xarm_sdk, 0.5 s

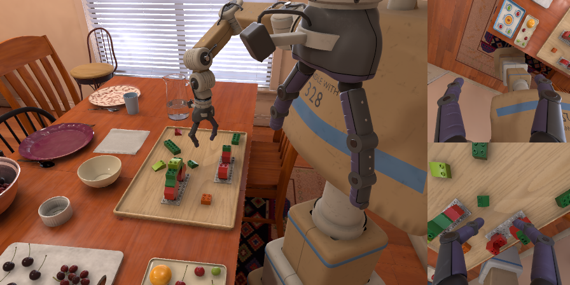R 203 -492 115, 0 0 -100, -94 -33 0, 53, tips 0 -35 146, 0 35 146. L 280 162 513, 0 0 -100, 0 -100 0, 126, tips 0 75 146, 0 -74 147. Base. Camera 468 371 695, -28 -79 -55, -94 34 -1
right.set_servo_cartesian([203.3, -492.1, 115.1, 179.8, -0.2, -70.7])
right.set_gripper_position(360)
right.move_thumb(0.0, -35.1, 146.2)
right.move_index(0.0, 34.8, 146.4)
left.set_servo_cartesian([280.3, 161.9, 512.9, -179.9, 0.1, 0.0])
left.set_gripper_position(850)
left.move_thumb(0.0, 74.6, 146.0)
left.move_index(0.0, -74.0, 146.6)
base.move(0.0, 0.0, 0.0)

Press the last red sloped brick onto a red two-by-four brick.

right.set_servo_cartesian([308.6, -527.8, 81.2, 180.0, -0.1, -25.5])
right.set_gripper_position(361)
right.move_thumb(0.0, -35.9, 146.0)
right.move_index(0.0, 34.7, 146.4)
left.set_servo_cartesian([280.1, 161.9, 512.9, -179.9, 0.1, 0.0])
base.move(0.1, 0.0, 0.0)
